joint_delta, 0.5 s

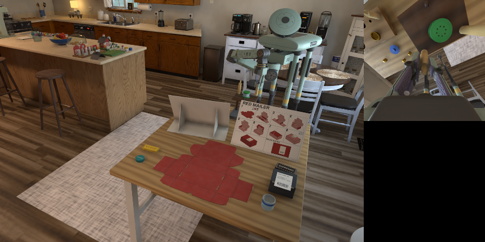R joints 51 109 -60 120 -57 104 -93, 557 95 264, 0 0 -100, -14 -99 0, 20. Torso joints 613. Base. Camera 2201 1062 927, -59 -65 -48, -75 66 2

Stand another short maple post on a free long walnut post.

R501491488512488491502492 B500500500
